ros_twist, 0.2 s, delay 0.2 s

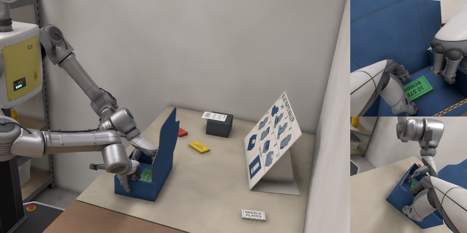R 650 -159 821, 8 11 -99, -8 99 10, 4, tips 17 40 133, 23 60 134, 6 60 134, -11 47 60. L 668 -42 812, 7 -23 -97, -100 -6 -6, 68, tips 12 -9 134, 25 -93 135, 6 -94 135, -11 -94 131. Base. Camera 1142 -1299 1696, -25 87 -43, 95 30 5

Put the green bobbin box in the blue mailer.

right_twist: {linear: {x: 0.000, y: 0.000, z: 0.000}, angular: {x: 0.00, y: 0.00, z: 0.00}}
right_gripper: {position: 0.000}
right_thumb: {thumb_x: 0.000, thumb_y: 0.000, thumb_z: 0.000}
right_index: {index_x: 0.000, index_y: 0.000, index_z: 0.000}
right_middle: {middle_x: 0.000, middle_y: 0.000, middle_z: 0.000}
right_ring: {ring_x: 0.000, ring_y: 0.000, ring_z: 0.000}
left_twist: {linear: {x: -0.009, y: -0.003, z: 0.082}, angular: {x: -0.04, y: -0.15, z: 0.04}}
left_gripper: {position: 0.072}
left_thumb: {thumb_x: 0.000, thumb_y: 0.015, thumb_z: 0.001}
left_index: {index_x: 0.000, index_y: -0.014, index_z: 0.001}
left_middle: {middle_x: 0.000, middle_y: -0.011, middle_z: 0.000}
left_ring: {ring_x: 0.000, ring_y: -0.009, ring_z: 0.003}
cmd_vel: {linear: {x: 0.000, y: 0.000}, angular: {z: 0.00}}
